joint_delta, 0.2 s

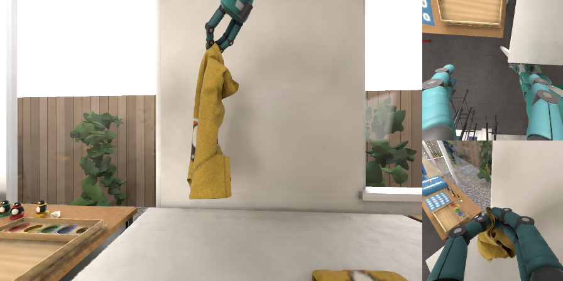R joints 122 42 -63 58 -82 62 -88, 639 24 611, 63 58 -52, 71 -70 9, 0, tips 0 -8 146, 12 5 146, -12 5 147. L joints 46 113 -17 103 -63 104 -70, 322 466 381, 0 0 -100, 0 -100 0, 126, tips 0 75 145, 12 -74 147, -12 -74 147. Torso joints 481. Base. Head 3 0. Camera 198 5 328, 100 5 0, 5 -100 0

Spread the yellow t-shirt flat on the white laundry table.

R500490480498466486449500t500526484i500480489m500480489 B500500500
